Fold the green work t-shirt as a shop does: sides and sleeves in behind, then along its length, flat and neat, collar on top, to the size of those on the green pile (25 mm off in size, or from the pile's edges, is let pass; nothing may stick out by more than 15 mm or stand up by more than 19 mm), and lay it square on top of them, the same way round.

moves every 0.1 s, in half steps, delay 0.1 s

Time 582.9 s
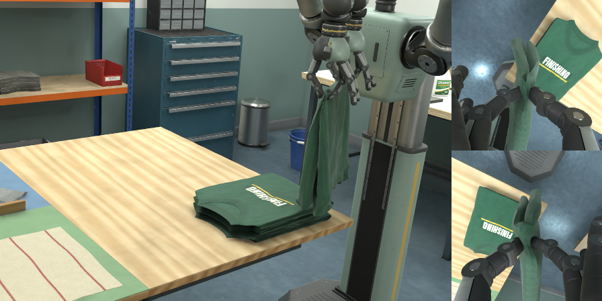C519 R592586671500600501593500464004t500489644i523585643m500511647r477578645e552500735 L570585621500600500407500536002t500510644i523422645m500491646r477422645e645503623

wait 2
R497498503 L499498501499498501500
R492498503499498501500 L496498501
R482496504500496503500 L490496501500496503500
R472496503500492503500 L484494499501492504500
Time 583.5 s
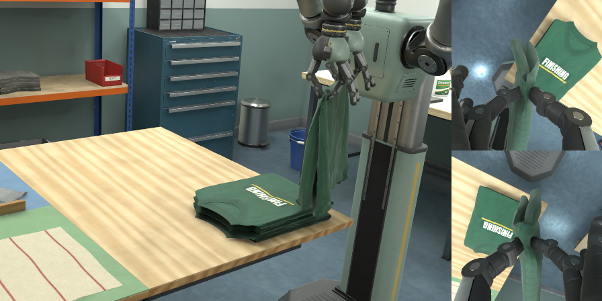C519 R591586671499600500594501465004t500489644i523585643m500511647r477578645e552500735 L570585620500600500407500536002t500510644i523422645m500491646r477422645e645503623

R462496501500490503500 L479494496501490504500
R453496501501488504500 L475496491501488504500
R443494500503486506500 L470496490501486504500
R436494498501484507500 L468496490501484507500
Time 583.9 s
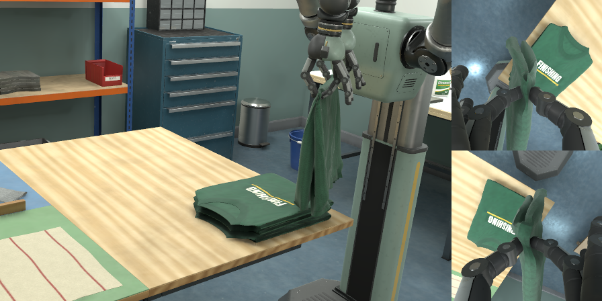C519 R583585671497600501596503471004t500489644i523585642m500511647r477578645e551499737 L565585619497600501404496529002t500510644i523422645m500491646r477422645e643504623

R429494497500482508500 L465494490500482508500
R424496497501482510500 L462494487501480510500
R421496494501480510500e508490506 L460494486501480510500
R417496490500478511500 L460496483501478510500
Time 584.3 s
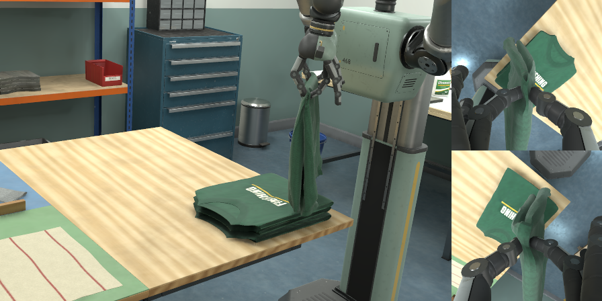C519 R567584669491600501598509484004t500489644i523585642m500511647r477578645e551497740 L557584616491600501402491516002t500510644i523422645m500491646r477422645e639506622

R415496488500476511500 L459496484500476511500
R414496487500476511500 L460498486500476511500
R415496486499478513500 L462498484499476513500
R417498484499478513500 L462496484499476513500
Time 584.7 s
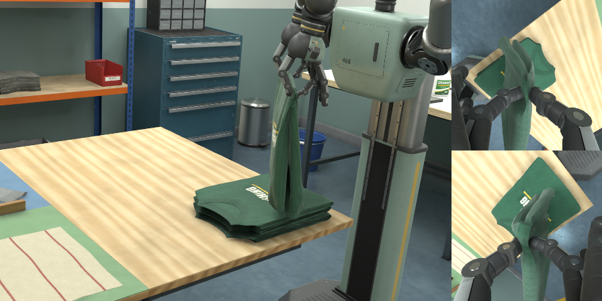C519 R548584666483599500599517501004t500489644i523585642m500511647r477578645e551496741 L548584612483599500401483499002t500510644i523422645m500491646r477422645e636509621

R417498481499476513500e501506490 L465496484497476511500
R415498477499476513500e501506490 L465498484497476511500
R417498476496474513500e496510487 L463500483496476513500
R418500474496474513500 L463500483496476513500
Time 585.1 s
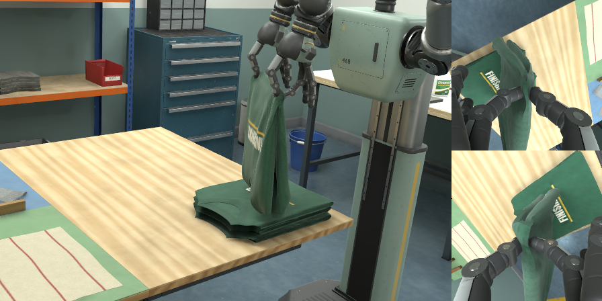C519 R529584661475597495595525518004t500489644i523585642m500510647r477578645e552497739 L539584607475597495405474481002t500510644i523422645m500491646r477422645e633512620

R417502473494476514500 L466500486496474513500
R418502471494476514500e470530487 L465502487496474513500
R424502471496476513500e463536489 L468502487496476513500
R425504470494476511500e459540490 L468502487493476513500
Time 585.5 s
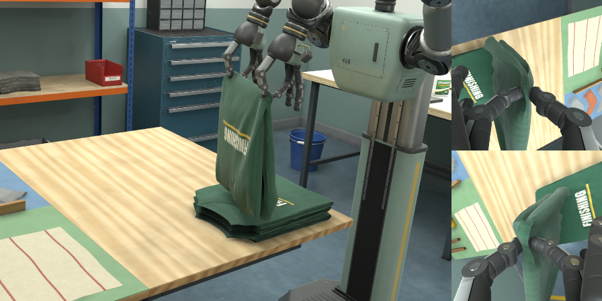C519 R511584654467594487587535535004t500489644i523585642m500510647r477578645e548501737 L531584603468594487413465465002t500510644i523422645m500491646r477422645e630514620

R432504471493478513500e459542493 L472502489491478511500
R438504474493478513500e465540493 L475502491493480510500
R446502477493482510500e470536493 L477502494494482508500
R453502479493484507500e472534491 L480502494494484508500
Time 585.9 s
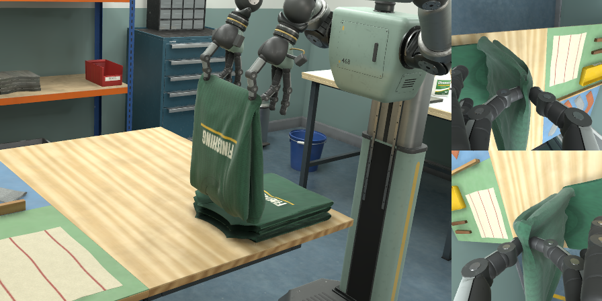C519 R495585646463590477576544548004t500489644i523585642m500510646r477578645e540509736 L524585600463590477423456453002t500510644i523422645m500491646r477422645e626516621

R462502481494486506500 L483500494496486507500
R472502486497490506500 L487500496496490504500
R483500491499494504500 L493500499497492503500
R492498494497496503500 L499500499
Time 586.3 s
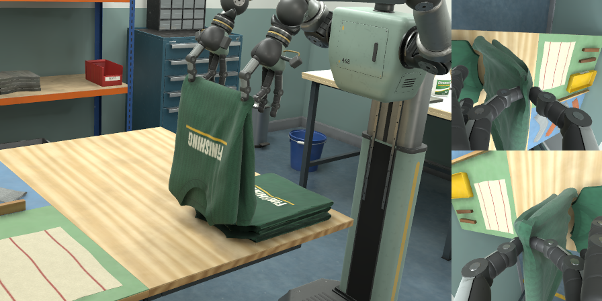C519 R486586642461587471569549553004t500489644i523585642m500510646r477578645e536514735 L519586598461587470431451447002t500510644i523422645m500491646r477422645e622517622

R497498500 L501498501499498501500
hold
hold
hold
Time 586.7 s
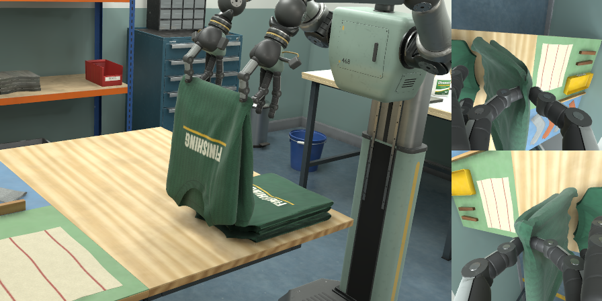C519 R484586640461587469568550554004t500489644i523585642m500510646r477578645e535514735 L519586597461587468432450446002t500510644i523422645m500491646r477422645e622517622

hold
hold
L504498501
R503496503
